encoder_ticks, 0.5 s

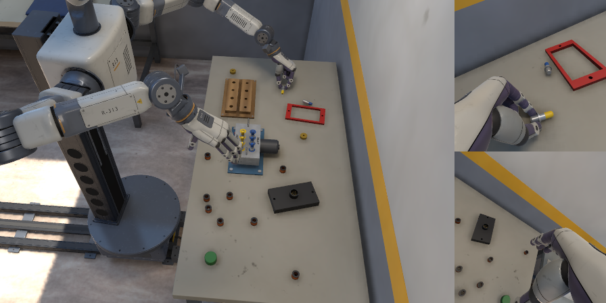R joints -8 122 26 116 102 -60 42, 488 -320 372, 0 0 -100, 100 0 0, 96, tips 15 -12 123, 21 106 124, 4 106 125, -13 107 122, -28 104 102. L joints 77 59 -102 74 107 -25 10, 647 357 17, 0 -38 -93, -100 1 0, 3, tips 15 -34 125, 16 -58 126, 6 -45 63, -10 -43 56, -22 -42 51. Torso joints 720. Base. Camera 628 -946 1144, -11 63 -77, 99 17 0
1961,3441,2348,3363,3214,1360,2522,96,15,-12,123,21,106,124,4,106,125,-13,107,122,-28,104,102,2927,2716,884,2889,3271,1760,2160,3,15,-34,125,16,-58,126,6,-45,63,-10,-43,56,-22,-42,51,720,0,0,2048

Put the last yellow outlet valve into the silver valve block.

1959,3441,2347,3366,3211,1362,2525,96,15,-12,123,21,106,124,4,106,125,-13,107,122,-28,104,102,3056,2669,715,2969,2860,1728,2548,13,15,-27,125,15,-66,126,7,-43,71,-10,-41,63,-22,-41,57,722,0,0,2048
